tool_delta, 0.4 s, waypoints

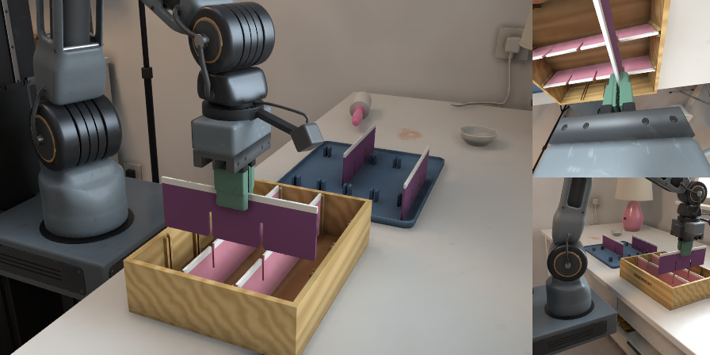R -38 287 626, 0 100 -1, -42 -1 -91, 2. Base. Camera 440, 0 39 92, 100 0 0

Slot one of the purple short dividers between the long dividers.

R500500526501500500498 B500500500
